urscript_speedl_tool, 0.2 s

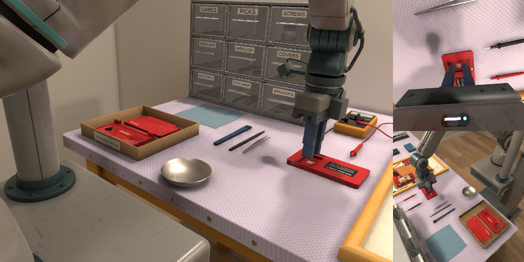R 235 266 570, 0 100 0, 72 0 69, 18. Camera 1046, 1 38 93, 100 -3 0

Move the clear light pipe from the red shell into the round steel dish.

speedl(in_tool([-0.002, -0.001, 0.018, 0.00, 0.00, 0.01]), a=5)
rq_move(213)
